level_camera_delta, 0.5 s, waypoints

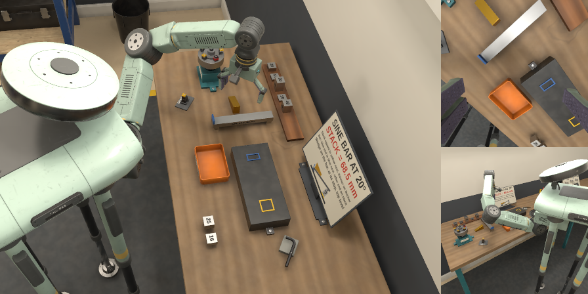R 131 1089 1003, 0 100 0, 87 0 -49, 120. Base. Camera 1329, 5 81 59, 100 -6 0

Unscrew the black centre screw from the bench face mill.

R435500680500484500500 B500500500
